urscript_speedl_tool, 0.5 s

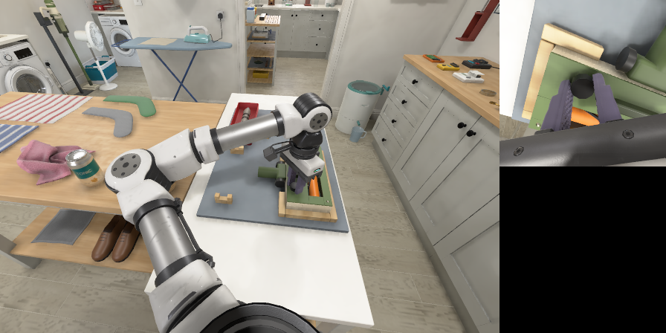R 127 436 391, 0 100 0, -47 0 88, 25. Base. Camera 514, 0 68 73, 100 0 0

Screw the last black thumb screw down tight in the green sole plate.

speedl(in_tool([0.000, 0.000, 0.001, 0.00, 0.00, -1.89]), a=5)
rq_move(162)
set_base([0.000, 0.000, 0.000])
